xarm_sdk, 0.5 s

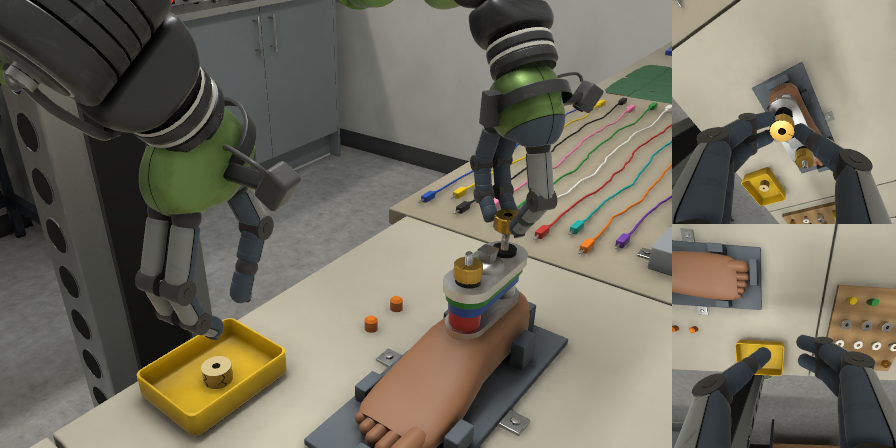R 528 -265 192, 0 0 -100, 15 -99 0, 28, tips 0 -23 146, 12 22 147, -12 23 146. L 615 38 169, -4 3 -100, 85 -53 -5, 19, tips 0 18 145, 12 -18 146, -12 -18 146. Base. Camera 865 -500 464, -60 65 -47, 75 66 -4
right.set_servo_cartesian([528.0, -264.7, 191.7, 179.9, -0.1, 8.7])
right.set_gripper_position(191)
right.move_thumb(0.0, -23.1, 145.8)
right.move_index(11.5, 22.1, 146.7)
right.move_middle(-11.5, 22.6, 146.5)
left.set_servo_cartesian([615.0, 37.8, 169.4, -177.0, 0.1, 57.9])
left.set_gripper_position(129)
left.move_thumb(0.0, 18.3, 144.7)
left.move_index(11.5, -18.1, 146.0)
left.move_middle(-11.5, -17.6, 146.5)
base.move(0.0, 0.0, 0.0)

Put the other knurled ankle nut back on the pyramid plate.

right.set_servo_cartesian([528.1, -264.7, 191.7, 179.9, -0.1, 8.7])
right.set_gripper_position(188)
right.move_thumb(0.0, -22.7, 145.3)
right.move_index(11.5, 22.0, 146.8)
right.move_middle(-11.5, 21.9, 146.7)
left.set_servo_cartesian([615.9, 38.2, 158.4, -177.1, 0.1, 57.9])
left.set_gripper_position(31)
left.move_thumb(0.0, 11.5, 141.9)
left.move_index(11.5, -12.5, 144.1)
left.move_middle(-11.5, -10.7, 144.5)
base.move(-0.1, 0.1, 0.0)
